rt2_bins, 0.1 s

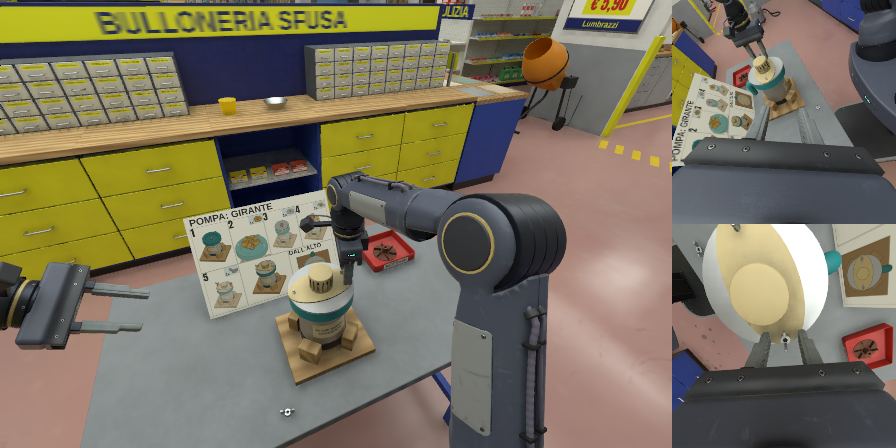R 530 -172 227, 0 0 -100, 99 -14 0, 40. L 423 210 348, 8 -86 -51, -91 15 -40, 40. Camera 57 -22 739, 78 -21 -60, -26 -97 0

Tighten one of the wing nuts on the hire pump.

0 128 128 128 128 128 128 163 128 128 128 128 128 128 162
